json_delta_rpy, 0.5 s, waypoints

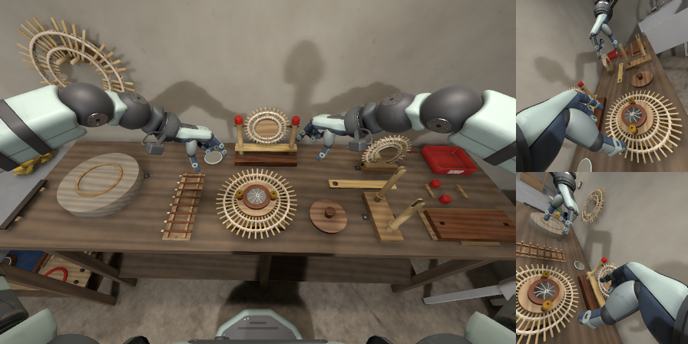R 515 -131 285, 1 30 -95, 76 62 20, 42, tips 13 2 104, 13 76 107, 5 37 63, -8 34 56. L 491 122 260, -16 -21 -96, -56 82 -9, 44, tips 13 -1 105, 13 -77 106, 5 -37 62, -9 -34 55. Base. Head 0 50. Camera 132 0 648, 64 0 -77, 0 -100 0

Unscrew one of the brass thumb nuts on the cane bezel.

{"right": {"position": {"x": -6.8, "y": 70.4, "z": -78.7}, "rotation": {"roll": -15.2, "pitch": -0.1, "yaw": 18.1}, "grip": 0.45, "thumb": {"thumb_x": -0.2, "thumb_y": 8.6, "thumb_z": 0.5}, "index": {"index_x": -0.4, "index_y": 0.9, "index_z": -1.8}, "middle": {"middle_x": 0.0, "middle_y": -0.5, "middle_z": -0.1}, "ring": {"ring_x": -0.5, "ring_y": 0.0, "ring_z": 0.0}}, "left": {"position": {"x": 10.0, "y": -47.5, "z": -56.2}, "rotation": {"roll": 9.9, "pitch": -7.5, "yaw": -27.0}, "grip": 0.40, "thumb": {"thumb_x": -0.5, "thumb_y": -7.3, "thumb_z": -0.4}, "index": {"index_x": -0.9, "index_y": 8.9, "index_z": -0.5}, "middle": {"middle_x": 0.0, "middle_y": 0.0, "middle_z": 0.3}, "ring": {"ring_x": 0.0, "ring_y": 0.0, "ring_z": 1.0}}, "base": {"forward": 0.0, "left": 0.2, "turn_left": 0.0}}
